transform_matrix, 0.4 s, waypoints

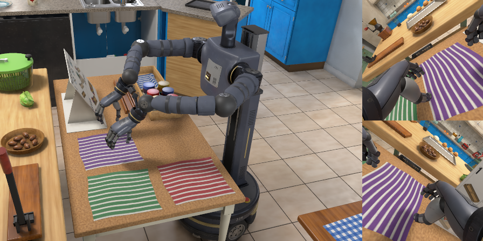R 670 -3 95, 4 10 -99, 99 -12 3, 56, tips 15 11 125, 21 82 126, 4 82 125, -13 83 122, -27 85 109. L 691 180 92, 1 -11 -99, -99 11 -2, 56, tips 15 -12 125, 21 -82 125, 4 -83 126, -13 -83 122, -27 -85 109. Base. Camera 1146 1466 1035, -43 -74 -52, -88 48 5
right matrix: 0.116 0.992 0.040 0.670 0.988 -0.119 0.097 -0.003 0.101 0.028 -0.995 0.095; gripper: 0.056; thumb: 0.015 0.011 0.125; index: 0.021 0.082 0.126; middle: 0.004 0.082 0.125; ring: -0.013 0.083 0.122; little: -0.027 0.085 0.109
left matrix: -0.116 -0.993 0.010 0.691 -0.987 0.114 -0.112 0.180 0.110 -0.023 -0.994 0.092; gripper: 0.056; thumb: 0.015 -0.012 0.125; index: 0.021 -0.082 0.125; middle: 0.004 -0.083 0.126; ring: -0.013 -0.083 0.122; little: -0.027 -0.085 0.109
base: 0.000 0.000 0.000

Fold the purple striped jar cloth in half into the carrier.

right matrix: 0.132 0.990 0.058 0.697 0.986 -0.137 0.097 -0.003 0.104 0.044 -0.994 0.057; index: 0.021 0.083 0.126
left matrix: -0.131 -0.991 0.032 0.721 -0.986 0.127 -0.106 0.180 0.101 -0.045 -0.994 0.055; index: 0.021 -0.083 0.125
